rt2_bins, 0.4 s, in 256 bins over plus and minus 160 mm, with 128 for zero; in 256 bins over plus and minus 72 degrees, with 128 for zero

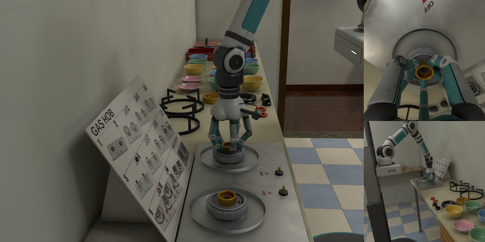R 517 242 57, 0 -1 -100, 100 -8 0, 36, tips 0 -25 147, 24 -10 147, 17 20 146, -17 20 146, -23 -10 147. Base. Camera 505 1264 521, 13 -93 -35, -99 -13 -4

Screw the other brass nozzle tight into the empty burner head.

0 128 128 128 129 128 49 221 128 128 128 128 128 128 128 128 128 128 128 128 128 128 128 128 128 128
